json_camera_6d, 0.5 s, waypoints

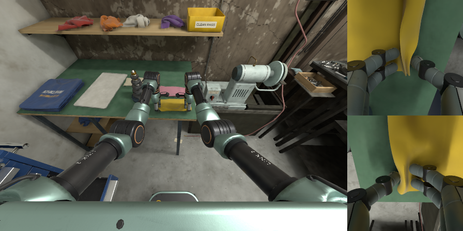R 94 -48 784, -1 61 79, -3 -79 61, 13, tips 0 -16 145, 12 14 147, -12 15 146. L -108 -50 785, 1 61 79, 2 79 -61, 17, tips 0 17 146, 12 -16 147, -12 -18 147. Base. Head 0 52. Camera 1385, 0 -62 -79
{"right": {"position": [0.094, -0.048, 0.784], "rotation": [-0.999, 0.019, -0.029, -0.033, -0.793, 0.608], "gripper": 0.013, "thumb": [0.000, -0.016, 0.145], "index": [0.012, 0.014, 0.147], "middle": [-0.012, 0.015, 0.146]}, "left": {"position": [-0.108, -0.050, 0.785], "rotation": [1.000, -0.025, 0.006, 0.024, 0.794, -0.608], "gripper": 0.017, "thumb": [0.000, 0.017, 0.146], "index": [0.012, -0.016, 0.147], "middle": [-0.012, -0.018, 0.147]}, "base": [0.000, 0.000, 0.000], "head": [0.001, 0.900]}

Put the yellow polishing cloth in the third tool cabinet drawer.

{"right": {"position": [0.094, -0.050, 0.786], "rotation": [-0.999, 0.019, -0.029, -0.033, -0.793, 0.608], "gripper": 0.000, "thumb": [0.000, -0.007, 0.145], "index": [0.012, 0.004, 0.147], "middle": [-0.012, 0.007, 0.147]}, "left": {"position": [-0.108, -0.051, 0.787], "rotation": [1.000, -0.025, 0.006, 0.024, 0.793, -0.608], "gripper": 0.000, "thumb": [0.000, 0.005, 0.146], "index": [0.012, -0.005, 0.147], "middle": [-0.012, -0.009, 0.147]}, "base": [0.000, 0.000, -0.001], "head": [0.001, 0.900]}
